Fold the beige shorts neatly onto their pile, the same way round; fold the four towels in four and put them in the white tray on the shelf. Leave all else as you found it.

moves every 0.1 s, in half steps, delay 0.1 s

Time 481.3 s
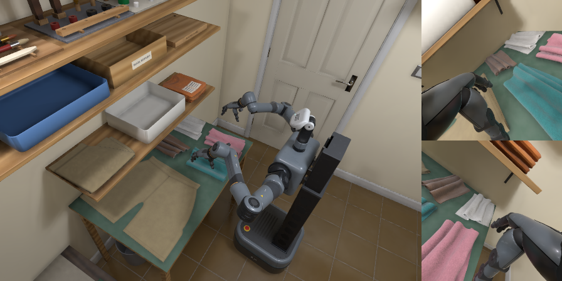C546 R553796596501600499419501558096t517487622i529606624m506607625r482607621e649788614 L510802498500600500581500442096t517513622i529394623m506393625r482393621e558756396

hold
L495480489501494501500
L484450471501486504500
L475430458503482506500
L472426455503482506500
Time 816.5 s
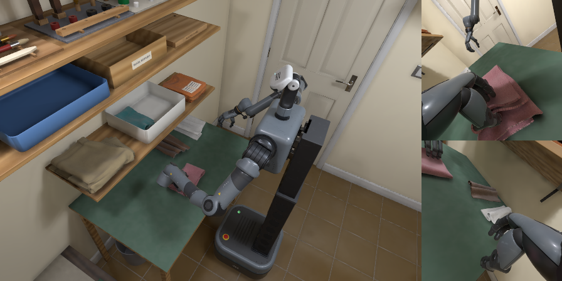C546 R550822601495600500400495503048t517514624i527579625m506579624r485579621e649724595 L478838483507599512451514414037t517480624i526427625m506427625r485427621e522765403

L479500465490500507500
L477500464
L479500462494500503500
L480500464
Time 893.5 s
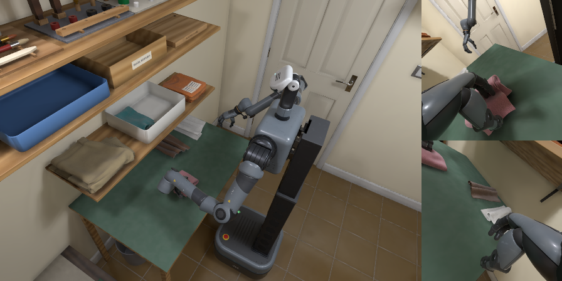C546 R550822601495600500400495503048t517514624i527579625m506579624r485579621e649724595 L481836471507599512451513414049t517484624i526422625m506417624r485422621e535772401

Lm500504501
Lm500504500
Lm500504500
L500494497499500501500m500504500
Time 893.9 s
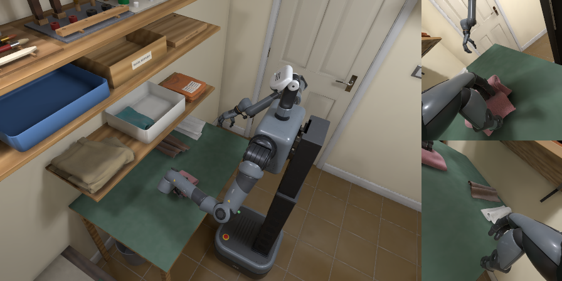C546 R550822601495600500400495503048t517514624i527579625m506579624r485579621e649724595 L481836471507599511451513414047t517484623i526422625m506420625r485422621e534772401

L496476493496498504500m500504500
L493462487493494504500
L493460484493494504500
L492462480493494504500m500499500
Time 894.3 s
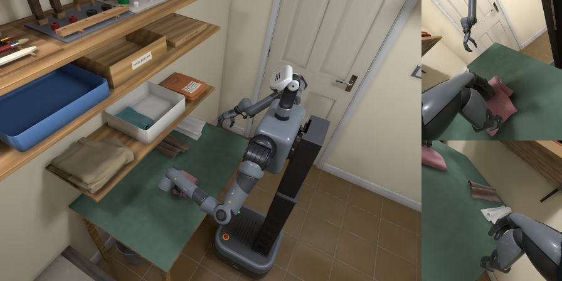C546 R550822601495600500400495503048t517514624i527579625m506579624r485579621e649724595 L480830469504600508453509412045t517484623i526422625m506424625r485422621e535771398

L492468477494490503500
L491472473497488503500
L491472467499490501500m500499500
L491474462497490500500
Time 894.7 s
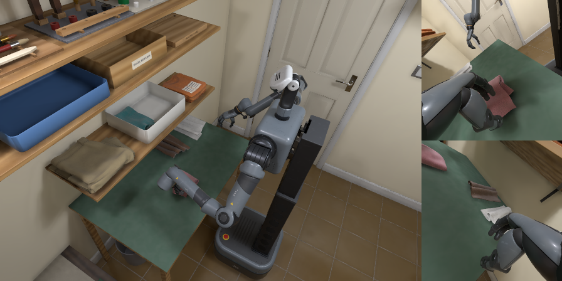C546 R550822601495600500400495503048t517514624i527579625m506579624r485579621e649724595 L478823464501600505460505409045t517484623i526422625m506423625r485422621e537769393

L493478457497488500500
L494486462497490500500
L498492480
L499498496500498500500
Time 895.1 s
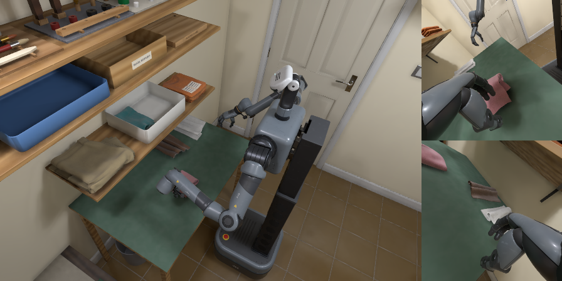C546 R550822601495600500400495503048t517514624i527579625m506579624r485579621e649724595 L476819456501600503466503406045t517484623i526422625m506422625r485422621e540766388

L500500500
hold
L501500501500496500500t500498500i500501500m500501500r500502500
L504502504500480500500t500494499i500504499m500502499
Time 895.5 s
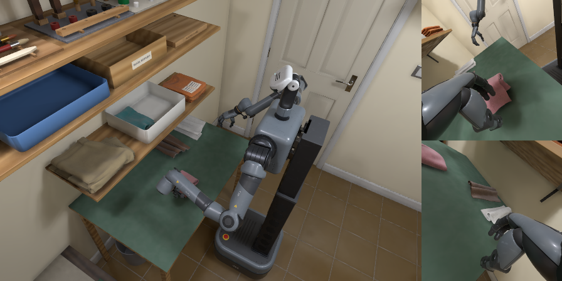C546 R550822601495600500400495503048t517514624i527579625m506579624r485579621e649724595 L476819456501600503467503406045t517484623i526422625m506422625r485422621e540766388

L507504507500468500500t500499500i500501500m500501500e540514498
L508504509503464500500
L508504509503464500500i500499500
L508506509500462500500t500501500
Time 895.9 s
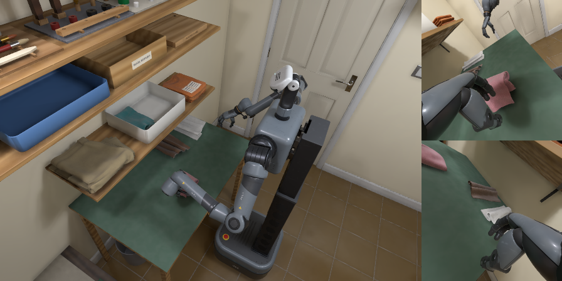C546 R550822601495600500400495503048t517514624i527579625m506579624r485579621e649724595 L478820457500600504489504401042t517482623i526424625m506423625r485424621e547768388

L507510510500462500500
L508510512501464501500
L508510512501464501500
L510510510500464500500
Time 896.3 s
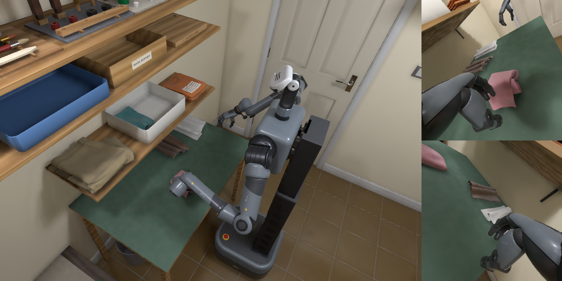C546 R550822601495600500400495503048t517514624i527579625m506579624r485579621e649724595 L479822459499600504517504402043t517483623i526424624m506423625r485424621e556771388

L510510510500464500500
L508510512501464501500
L507512513501464501500
L507514516500464500500
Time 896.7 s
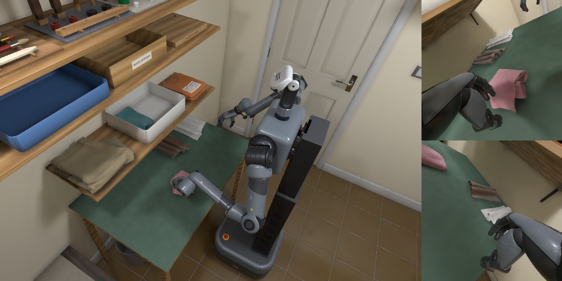C546 R550822601495600500400495503048t517514624i527579625m506579624r485579621e649724595 L481824462498600504543505410043t517483623i526424624m506423625r485424621e565774392

L505514520500464500500e546524552
L504516521500462500500e548524560
L504518521500462500500e543522561
L502520520500464500500e539518559
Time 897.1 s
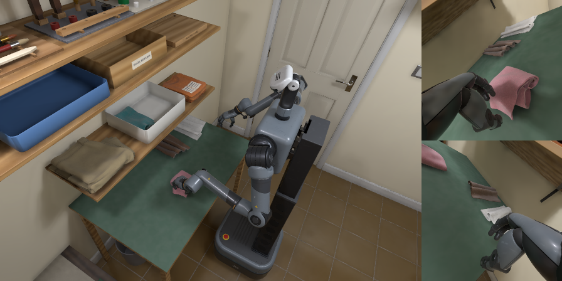C546 R550822601495600500400495503048t517514624i527579625m506579624r485579621e649724595 L482827466497600504566505425043t517483623i526424624m506423625r485424621e575779402

L501524518499464501500e531510548
L502530514499466501500e522504532
L504536510500472500500e514502517
L504548507500482500500e501500499
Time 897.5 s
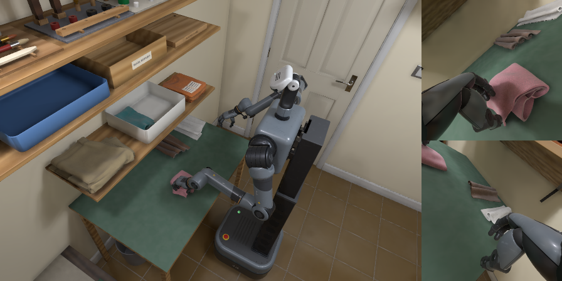C546 R550822601495600500400495503048t517514624i527579625m506579624r485579621e649724595 L483833469496600503583505445043t517483623i526424624m506423625r485424621e582782412

L503548506500490500500e492498488
L500528500e495498491
L501512499e499500496
L503510497499500499500i500500501e501502499
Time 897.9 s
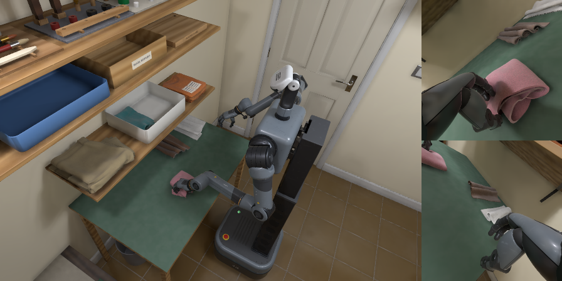C546 R550821601495600500400495503048t517514624i527579625m506579624r485579621e649724595 L483839470495600503587506451042t517483623i526424624m506424625r485424621e581781412

hold
hold
Lm500501500
L500500497496500496500e488500493
L499492499493500493500e476500486
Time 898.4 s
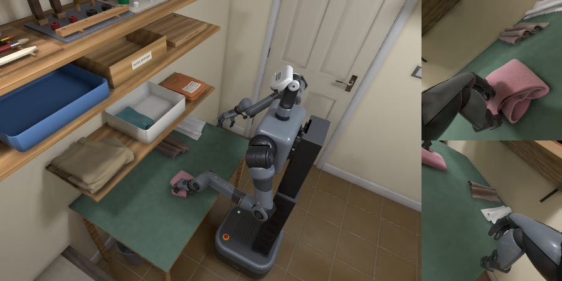C546 R550822601495600500400495503048t517514624i527579625m506579624r485579621e649724595 L483839470494600504587507451042t517483623i526424625m506424625r485424621e581781411

L492494500493500490500
L487498501493500487500
L484500501493500487500m500499500
L486504502492500488500i500498500
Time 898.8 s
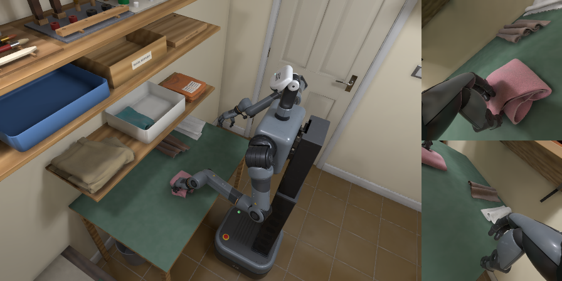C546 R550822601495600500400495503048t517514624i527579625m506579624r485579621e649724595 L482838470501600500587499451041t517483623i526425625m506425625r485424621e576782410

L489512502493500490500
L493518501496500493500
L496516498496500496500i500495501
Li501493501
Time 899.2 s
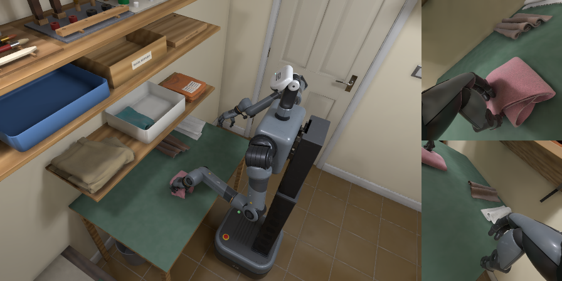C546 R550821601495600500400495503048t517514624i527579625m506579624r485579621e649724595 L480839471507600496587492451040t517483623i526429624m506424624r485424621e570783412

L500512497i501492501
Li501491501
Li501490501
L500510497i501490502
L499506499i501489502
Li501489502
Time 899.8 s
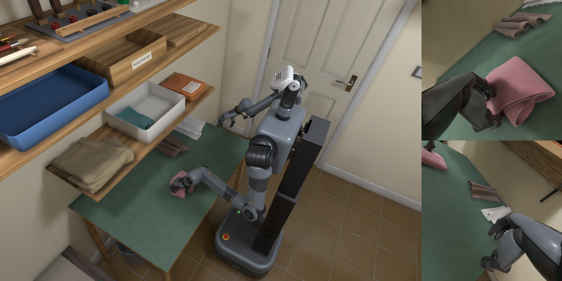C546 R550821601495600500400495503048t517514624i527579625m506579624r485579621e649724595 L480839471508600495587491451041t517483623i526427624m506424624r485424621e570783412

Li501489501m500499500
L496506498i501489501
Li501488501
Lm500499500
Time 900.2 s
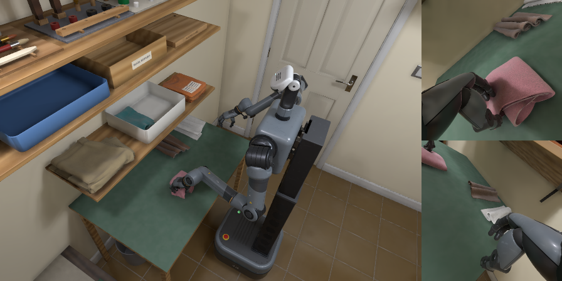C546 R550821601495600500400495503048t517514624i527579625m506579624r485579621e649724595 L480838471508600495587491451042t517483623i526425625m506424624r485424621e570783412

L499506499
Li501489500
Li501489500
L497508500t500497500i500499500m500502500r500503500
Lt500495500i500503500m500504500r500505500
L497506500i500504500m500505500r500505500
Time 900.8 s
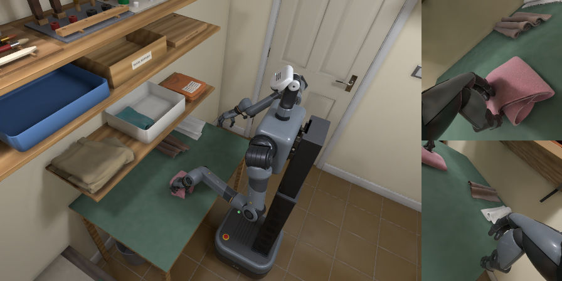C546 R550821601495600500400495503048t517514624i527579625m506579624r485579621e649724595 L480838471508600495587491451042t517483623i526424625m506424624r485424621e570783412

Lt500496500i500504500m500504500r500505500
Lt500497500i500504500m500504500r500506500
Lt500497500i500504500m500504500r500506500
L503504497t500496500i500504500m500504500r501506500
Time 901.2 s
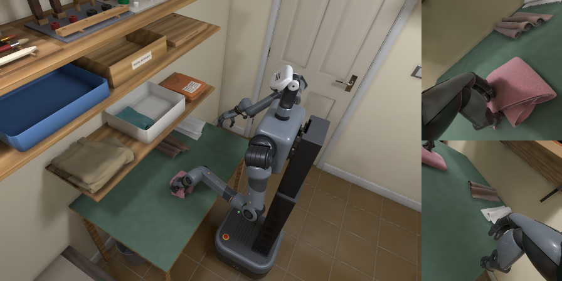C546 R550822601495600500400495503048t517514624i527579625m506579624r485579621e649724595 L479838471508600495587491451033t517478623i526429624m506429624r485431621e570783412

Lt500496500i500505500m500505500r501506500
Lt500496500m500505500r501506500
L503508497t500496500i499506500m500505500r501506500
Lt500496500i500501500m500505500r501506500
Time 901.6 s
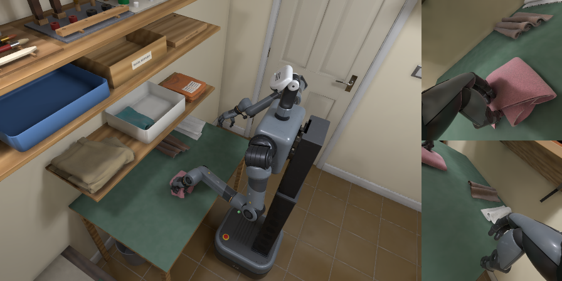C546 R550822601495600500400495503048t517514624i527579625m506579624r485579621e649724595 L479838471508600495587491451026t517474624i526430625m506435624r486438621e570783412

L503506497t500496500m500505500r501506500
Lt500495500m500505500r501506500
Lt500495500m500505500r501506499
Lt500494500m500505500r501506499
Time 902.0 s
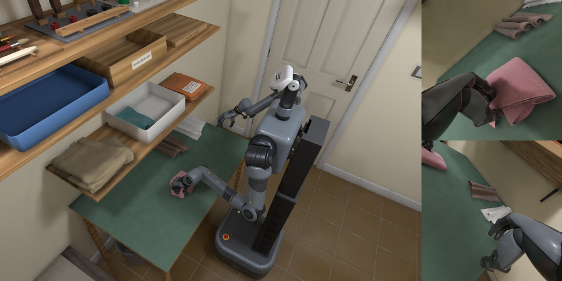C546 R550822601495600500400495503048t517514624i527579625m506579624r485579621e649724595 L479838471508600495587491451020t517471624i526429625m506440625r487446621e570783412

Lt500494500m500506500r500505500
Lt500493499m500506499
Lt500492499m500508498
Lt500498499m500509498
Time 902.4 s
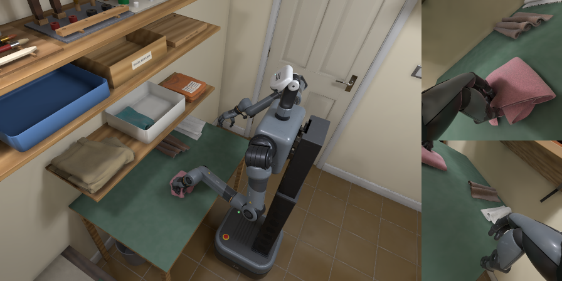C546 R550822601495600500400495503048t517514624i527579625m506579624r485579621e649724595 L479838471508600495587491451015t517467624i526429625m506443626r487452621e570783412

L500504497
Lt500496499i500503499m500503498r499494500
L502506496t502482495i499509498m500505497r499493500
Lt503470489i499515496m500508495
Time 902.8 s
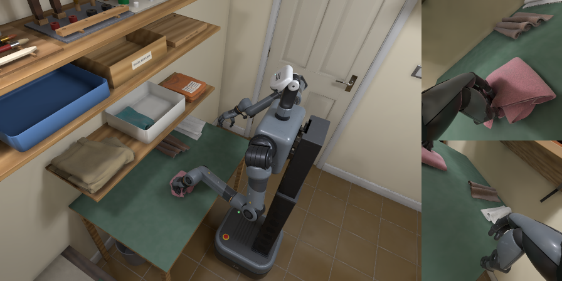C546 R550822601495600500400495503048t517514624i527579625m506579624r485579621e649724595 L479838471508600495587491451013t517468624i526430625m506447626r487451621e570783412

L503506497t505465483i498520494m500512493
hold
hold
hold
hold
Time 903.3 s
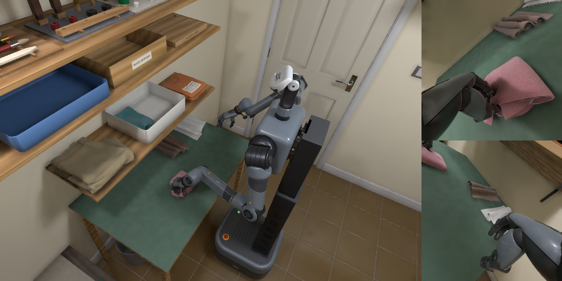C546 R550822601495600500400495503048t517514624i527579625m506579624r485579621e649724595 L479838471508600495587490451004t517461623i525436624m506444626r487445621e570783412

Lr500501500
L501506499t504469484
hold
hold
Lm500515493
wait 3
L503474503503504503500
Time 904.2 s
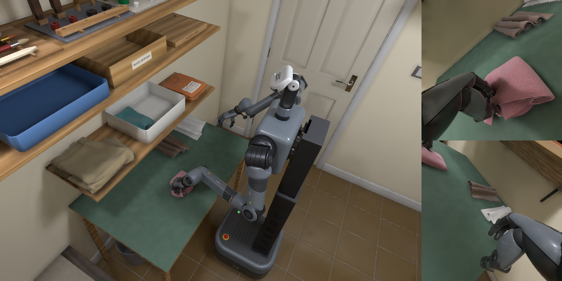C546 R550822601495600500400495503048t517514624i527579625m506579624r485579621e649724595 L479838471508600495587490451004t517460623i525436624m506444626r487446621e570783412

L507448504505508506500
L511436509507510507500
L512436513507510507500
L512438519505510506500
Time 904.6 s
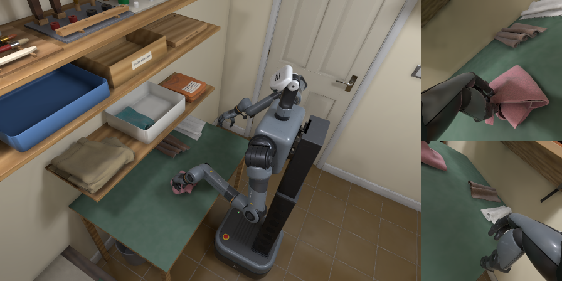C546 R550822601495600500400495503048t517514624i527579625m506579624r485579621e649724595 L481828472503600498584496446004t517460623i525437624m506444626r487446621e571782409

L515442525505512506500
L517442530505512506500
L520442530503512506500
L520444533503514506500
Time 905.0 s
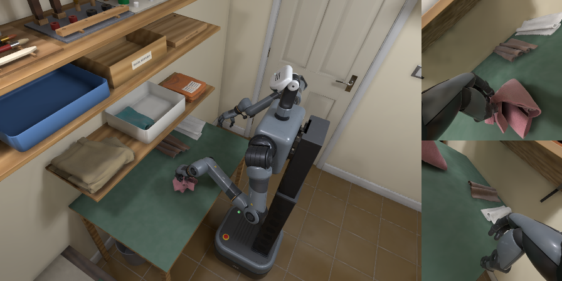C546 R550822601495600500400495503048t517514624i527579625m506579624r485579621e649724595 L484815478498600502580502440004t517460623i525436624m506444626r487446621e572782407

L521446535505514506500
L520446536507512504500
L520448536506512503500t504470485i499515495
L520448536504514504500
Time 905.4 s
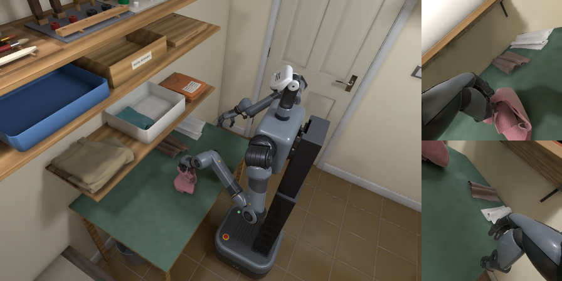C546 R550822601495600500400495503048t517514624i527579625m506579624r485579621e649724595 L488803486495600506573508432003t518460623i525436624m506444626r487446621e570782408

L520450536504514504500
L521452538506512503500
L521452540504512502500
L523452542504512504500
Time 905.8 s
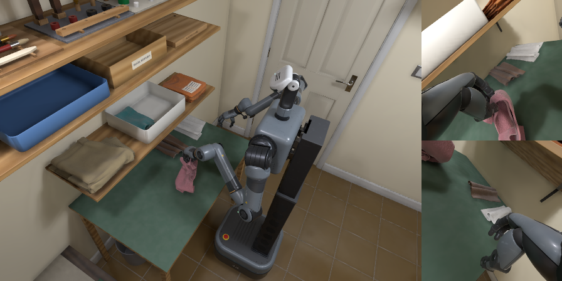C546 R550822601495600500400495503048t517514624i527579625m506579624r485579621e649724595 L492793494492599509566512426003t518459623i525436624m506444626r487446621e566783410

L524454543504512504500
L524456543506512503500t503470485
L521458543504512502500
L515476527503508500500
